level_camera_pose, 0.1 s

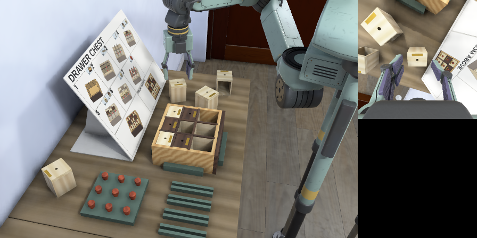R -3 615 948, -1 100 0, -98 -1 -20, 65. Base. Camera 720, 0 65 76, 100 0 0
R499654487499600500402499480065 B500500500

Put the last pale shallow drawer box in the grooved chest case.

R499655487
